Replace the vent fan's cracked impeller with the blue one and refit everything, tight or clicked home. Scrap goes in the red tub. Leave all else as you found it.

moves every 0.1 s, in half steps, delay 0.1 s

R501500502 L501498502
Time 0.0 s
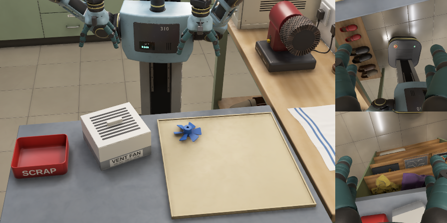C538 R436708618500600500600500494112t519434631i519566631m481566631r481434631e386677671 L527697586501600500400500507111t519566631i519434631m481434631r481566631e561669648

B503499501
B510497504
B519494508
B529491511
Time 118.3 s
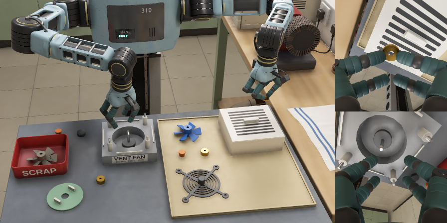C538 R466721521489599512418498443038t519473631i519527631m481527631r481473631e397659540 L576716542500600500420500439011t519514609i519486609m481490606r481511607e597665616

R652500551
R652500551
R649504550
R640516547500500496500
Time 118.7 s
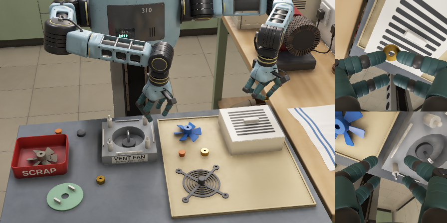C538 R493721529489599513418498443038t519473631i519527631m481527631r481473631e421660538 L576716542500600500420500439011t519514609i519486609m481490606r481511607e597665616

R625530542
R590546531
R552556518
R520544507
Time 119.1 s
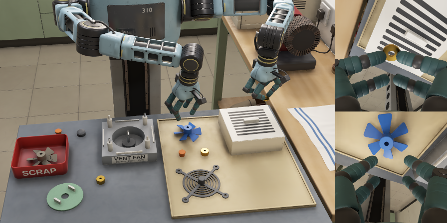C538 R513727536490599514418499443038t519473631i519527631m481527631r481473631e443664544 L576716542500600500420500439011t519514609i519486609m481490606r481511607e597665616

hold
hold
hold
R499498503
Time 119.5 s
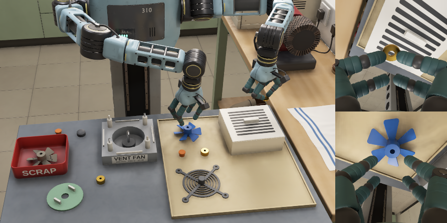C538 R515731536491599513418500443038t519473631i519527631m481527631r481473631e445667546 L575716542500600500420500439011t519514609i519486609m481490606r481511607e597665616

R499502503
R496518500
R493536499
R493542499
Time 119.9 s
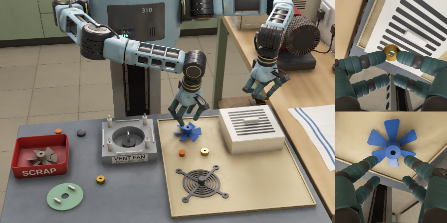C538 R515733536491599513418500443038t519473631i519527631m481527631r481473631e445668546 L576716542500600500420500439011t519514609i519486609m481490606r481511607e597665616

R496536500t500505500i500495500m500495500r500505500
R496522501
R496510501500502500500t500505500i500495500m500495500r500505500
Rt500505500i500495500m500495500r500505500
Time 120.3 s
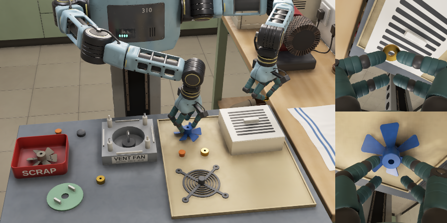C538 R514739536491599513418500443030t519477631i519523631m481523631r481477631e446671546 L576716542500600500420500439011t519514609i519486609m481490606r481511607e597665616

Rt500505500i500495500m500495500r500505500
Rt500502500i500498500m500498500r500502500
R499496503t500504498i500493498m500494498r500506498
R499478503t500507497i500488495m500490496r500510496
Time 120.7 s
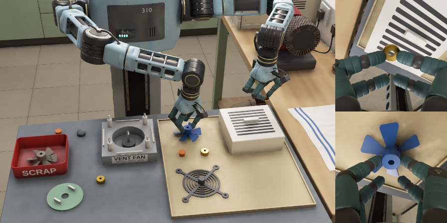C538 R514739536491599514418500443024t519480631i519520631m481519631r481481631e446671546 L576716542500600500420500439011t519514609i519486609m481490606r481511607e597665616

R499454503i500488496
R496420501t500507498i500488496m500493498r500507498
R496396501
R497390503
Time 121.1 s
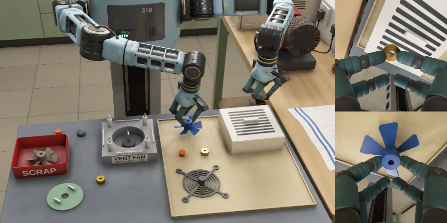C538 R514730536491599513418500443021t519481630i519519631m481509627r481491627e445668545 L576716542500600500420500439011t519514609i519486609m481490606r481511607e597665616

R497402503
R497436503
hold
hold
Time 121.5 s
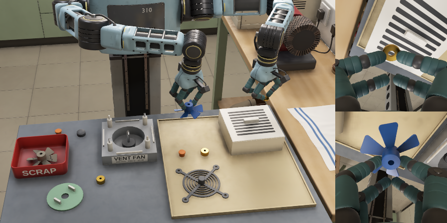C538 R514715536491599513418500443021t519481630i519519631m481508627r481492627e444660546 L576716542500600500420500439011t519514609i519486609m481490606r481511607e597665616

R498498501
hold
hold
R467498494
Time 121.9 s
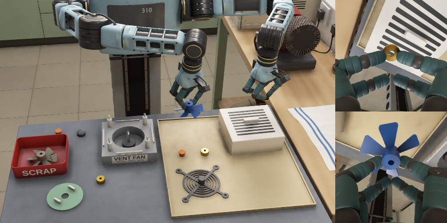C538 R515715536491599514418500443021t519481630i519519631m481508627r481492627e445660546 L576716542500600500420500439011t519514609i519486609m481490606r481511607e597665616

R434498486
R397498475e403484463
R375498468
R361498465498500501500
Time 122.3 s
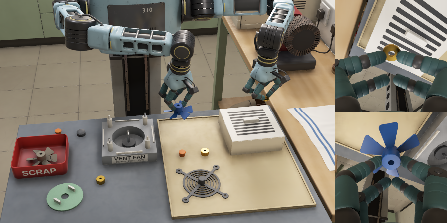C538 R503715533491599513418500443021t519481630i519519631m481508627r481492627e435659542 L576716542500600500420500439011t519514609i519486609m481490606r481511607e597665616

R357500467
R364500467
R373500469
R394500473
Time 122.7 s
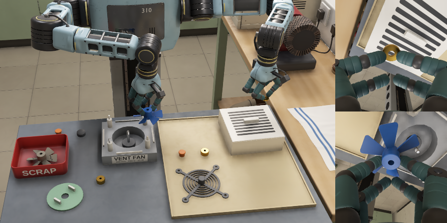C538 R479715526492599512417500443021t519481630i519519631m481508627r481492627e412657538 L576716542500600500420500439011t519514609i519486609m481490606r481511607e597665616

R417500482
R449500490
hold
hold
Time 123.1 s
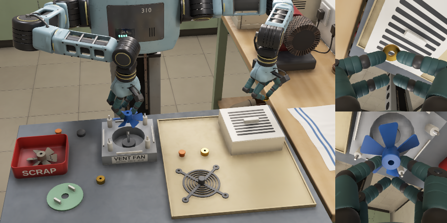C538 R466715523491599512418500443021t519481630i519519631m481508627r481492627e399657540 L575716542500600500420500439011t519514609i519486609m481490606r481511607e597665616

R498500501
hold
hold
hold
R498520501
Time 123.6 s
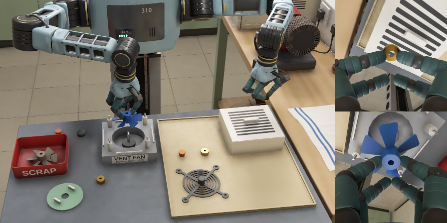C538 R466715523491599512418499443021t519481630i519519631m481508627r481492627e398657540 L576716542500600500420500439011t519514609i519486609m481490606r481511607e597665616

R498542501
R498554501
R498550501
R497534503
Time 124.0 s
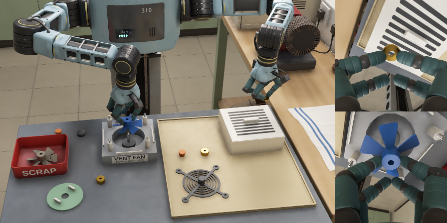C538 R466722523491599513418499443021t519481630i519519631m481508627r481492627e398660539 L576716542500600500420500439011t519514609i519486609m481490606r481511607e597665616

R497522503
R497522503
R498530501e504506499
R498542501
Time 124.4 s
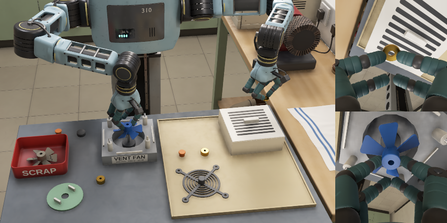C538 R466727523491599513418499443021t519481630i519519631m481508627r481492627e398663539 L576716542500600500420500439011t519514609i519486609m481490606r481511607e597665616

R498546501
R496544501
R496538501
R499524503
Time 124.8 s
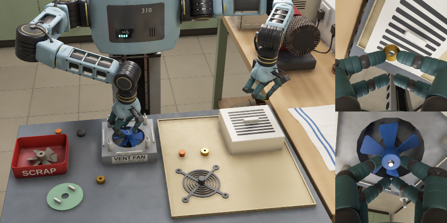C538 R466735523491599513418499443021t519481630i519519631m481508627r481492627e399665538 L576716542500600500420500439011t519514609i519486609m481490606r481511607e597665616

hold
hold
R496500501
R496500501
Rt500505499i500491497 L492498501
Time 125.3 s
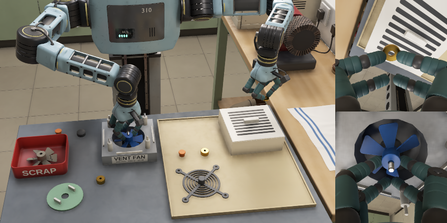C538 R466737523491599512418499443021t519481630i519519631m481508627r481492627e400666538 L576716542500600500420500439011t519514609i519486609m481490606r481511607e597665616

Rt500502500i500497499 L466498496
R498496501t500499500i500501500m500501500r500499500 L433498490
R498476501t500497500i500503500m500503500r500497500 L398498483
R498450501t500495500i500505500m500506501r500494501 L373496480e477456427
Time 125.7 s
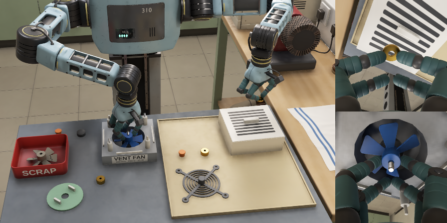C538 R466737523491599512418499443024t519480631i519520631m481508627r481492627e399666538 L569716541500600500420500439011t519514609i519486609m481490606r481511607e596664613

R497418503t500492500i500508500m500514502r500486502 L360496479
R491402506t500495500i500505500m500514503r500486503 L354498479
R467418513m500512502r500488502 L351498478
R434448524499500498500r500493502 L351498478
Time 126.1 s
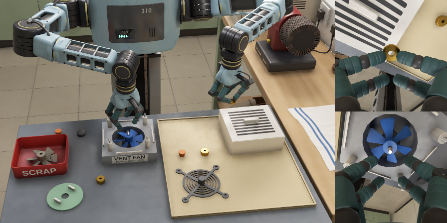C538 R466723523491599512418499443037t519473631i519527631m481521630r481479630e398661539 L545716537501600500420501439011t519514609i519486609m481490606r481511607e592656600

R394476536497500497500m500504501r500496501 L348498477e427462398
R368494547497500497500 L348498477e415464401
R353508553497500497500 L348498477
R353524553497500497500m500501500r500499500 L349498479
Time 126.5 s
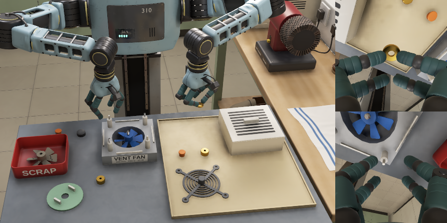C538 R448719529493599510418500443038t519473631i519527631m481526631r481474631e382659545 L519716532501600501420501439011t519514609i519486609m481490606r481511607e580649582

R376554546497500497500m500501500 L351498478
R405582536497500497500 L353498477
R443592525e459532542 L354500475t500497498i499504497
R473582513e481524518 L357502476
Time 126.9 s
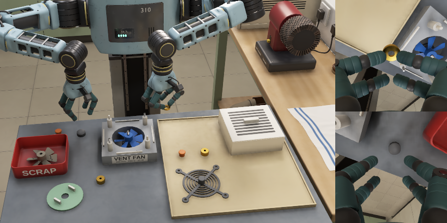C538 R427729536496600507418501443038t519473631i519527631m481527631r481473631e361665560 L493716528501600501420501439011t519514609i519486609m481490606r481511607e561647567

R491552506 L364514479e375510458
L379526482
L411540488
L446546494
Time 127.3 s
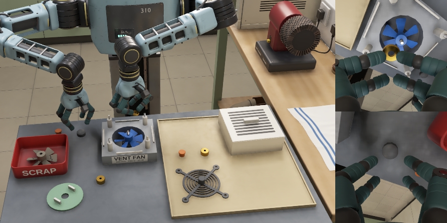C538 R425738537495600507418500443038t519473631i519527631m481527631r481473631e358668562 L470719524501600501420502440011t519514609i519486609m481490606r481511607e539649558

L477534496496500501500
hold
R503498503
hold
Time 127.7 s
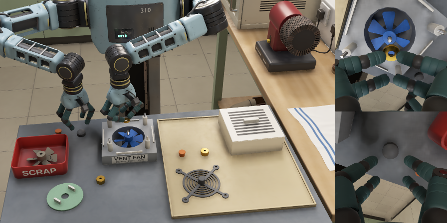C538 R425738537495600507418500443038t519473631i519527631m481527631r481473631e358668562 L465725523501600500420501439011t519514609i519486609m481490606r481511607e532652556

hold
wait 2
R503498501 L505500502
R505498502
L505500502
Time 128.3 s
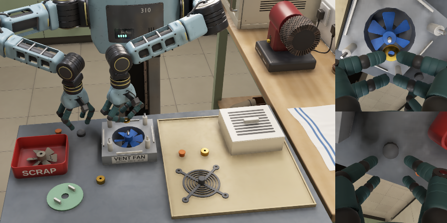C538 R425737537495600507418500443038t519473631i519527631m481527631r481473631e358668562 L465725523501600500420500440011t519514609i519486609m481490606r481511607e532652556

hold
hold
hold
R501518502 L503520503i499505497r500499500
R499536503 L506540504t500496498i499505497m500501500
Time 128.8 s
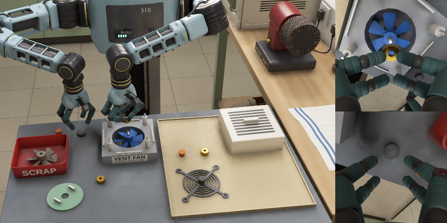C538 R425737537496600507418500443038t519473631i519527631m481527631r481473631e359668562 L466725523501600499420500440011t519514609i519486609m481490606r481511607e533652556

R499544503 L506552504i499505497
R501538502t500505500i500495500m500495500r500505500 L503548503i499505497
R501524502 L501536504
Rt500505500r500505500 L501524504
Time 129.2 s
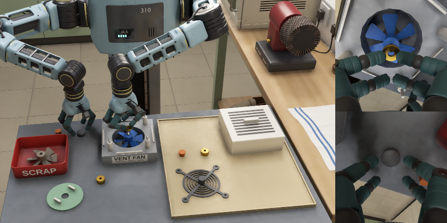C538 R425745537495600507418500443033t519475631i519525631m481525631r481475631e359670561 L466734523501600500420500440011t519514609i519486609m481491606r481510606e532656555

Rt500505500i500495500m500495500r500505500 L501524504
Rt500501500i500498500m500498500r500502500 L501530502
Rt500504499i500493498m500493498r500507498 L503524501
Rt500506498i500490497m500491497r500509497 L503512501
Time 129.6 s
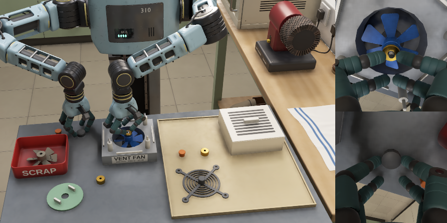C538 R425746537495600507418500443026t519479631i519521631m481520631r481480631e359671561 L466738523501600500420500440011t519514609i519486609m481491606r481510606e532658555

hold
R503496501t500507498i500490497m500494498r500506498
R503486501
R503474501m500498500r500502500
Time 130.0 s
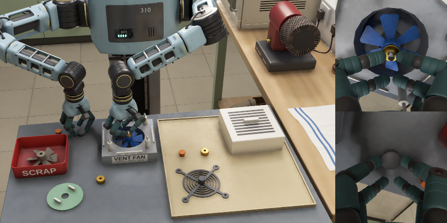C538 R425745537495600507418500443023t519481630i519520631m481512628r481489628e359671561 L466739523501600499420500440011t519514609i519486609m481491606r481510606e531659555

R503462501
R501458502
R501468502
hold
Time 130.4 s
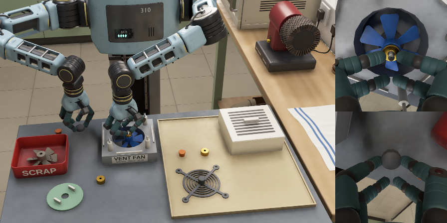C538 R425739537496600507418500443023t519481630i519520631m481510628r481490628e359669562 L466739523501600499420500440011t519514609i519486609m481491606r481510606e531659555

R503494503
hold
hold
Lt500497498i499504498
L503498503t500499499i500501499
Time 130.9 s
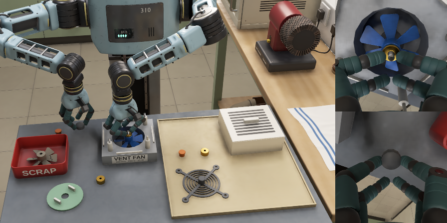C538 R425738537495600507418500443023t519481630i519520631m481510628r481490628e358669562 L466739523501600499420500440011t519514609i519486609m481491606r481510606e531659555

L503476503500502500500t500501500i500499500m500499500r500501500
L503446503t500503500i500496500m500497500r500503500
L501410504t500506500i500494500m500494500r500506500
R501492502 L503392503t500510501i500490501m500486502r500513502
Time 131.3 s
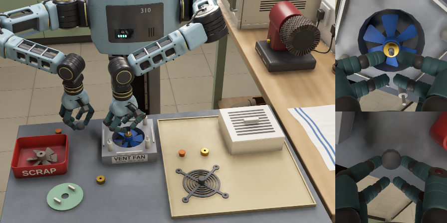C538 R425738537495600507418500443023t519481630i519520631m481510628r481490628e359669562 L466734523501600499420500440015t519516609i519484609m481489606r481511607e532657555

R504464500 L511400506m500487503r500512503
R512434497500492500500 L527422508t500505501
R529414486499458498500 L564452515r500505501
R547412477499420496500e533462469 L603476519502502499500t500501500e590478526
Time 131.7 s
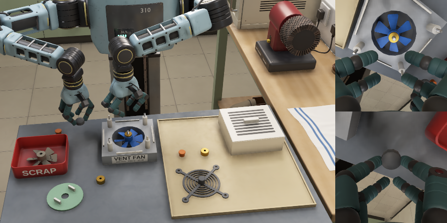C538 R426731536496600507419501441023t519481630i519520631m481510628r481490628e359667562 L469718524501600499420500440032t519524610i519476609m481477609r481523609e536649558

R560432467498392494500e546466458 L630492523m500498501e612484537
R569456462496382495500e554474452 L642500527502502499500
R572478460497380497500e559488448 L643500529502504499500
R574490459497378497500e563496449 L643500529
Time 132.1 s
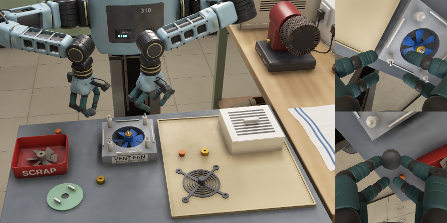C538 R436720530495600503470501405023t519481630i519520631m481510628r481490628e366661556 L491716527500600499419500441033t519525610i519475609m481475610r481525609e554646564

R577498460497378499500e569496451 L643500529502504499500
R580500459496378500500e575496455 L644502531502504499500
R589498458496378500500 L644502531502504499500
R596498459496382501500 L641502529502504499500
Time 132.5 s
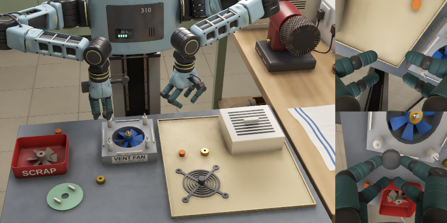C538 R450720522496600498542500409023t519481630i519520631m481510628r481490628e378660547 L516716532500600499418499443033t519525610i519475609m481475610r481525609e574648576

R594498465496398501500 L634500528
R581500472496422501500 L623502526e557526583
R552500484496452501500 L601500522501502497500e542526567
R523498493 L576500517e529520551
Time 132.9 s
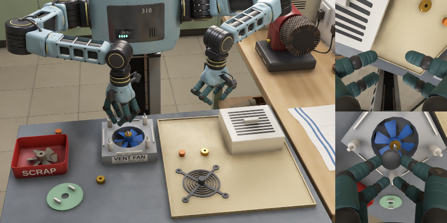C538 R466719516496600495585500448023t519481630i519520631m481510628r481490628e392661541 L539716537499600499417499445033t519525610i519475610m481475610r481525609e588654593

L545500510e515516526
Le504504509
R496500501
hold
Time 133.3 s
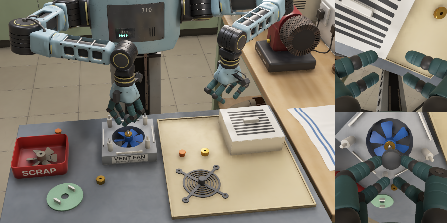C538 R467719515497600494588500453023t519481630i519520631m481510628r481490628e396661540 L547716538500600500416500445033t519525610i519475609m481475610r481525609e592657600

hold
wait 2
R494500502 L496498501
L494498502
hold
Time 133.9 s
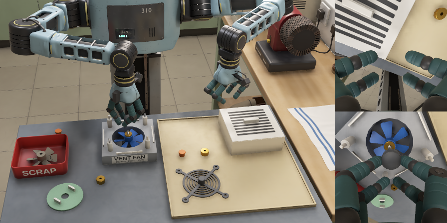C538 R467719515497600493588500452023t519481630i519520631m481510628r481490628e395661540 L547716538500600500416500445033t519525610i519475609m481475610r481525609e592656600

R496498501
hold
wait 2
Lt500502502i500498503m500498502r500502503
Lt500511512i500489512m500490512r500511512
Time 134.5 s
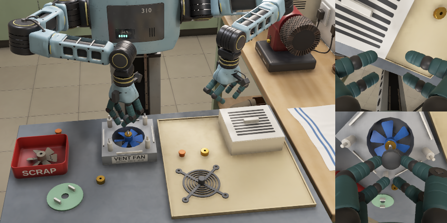C538 R467719515497600493588500452023t519481630i519520631m481510628r481490628e395661540 L546716538500600500416500445034t519525610i519475610m481474610r481525609e592656600

Lt500524519i500474520m500475520r500525520
Lt500531518i500466518m500466518r500534518
Lt500528509i500471510m500471510r500529511
Li500482502m500482502r500519503
